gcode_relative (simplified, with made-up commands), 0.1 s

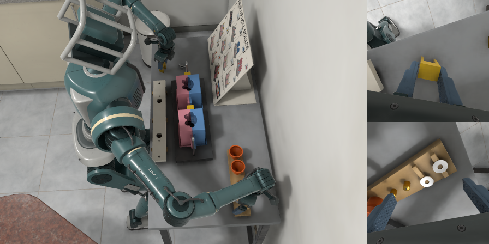R 413 -430 63, -26 17 -95, -53 -84 -1, 110. L 281 311 47, -15 15 -98, 68 73 0, 32. Base. Camera 149 -899 1378, 9 54 -84, 97 -24 -5

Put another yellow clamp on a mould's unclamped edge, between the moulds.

T2 G91 G1 X0.0 Y0.0 Z0.0 A0.0 B0.0 C0.0 S1.1
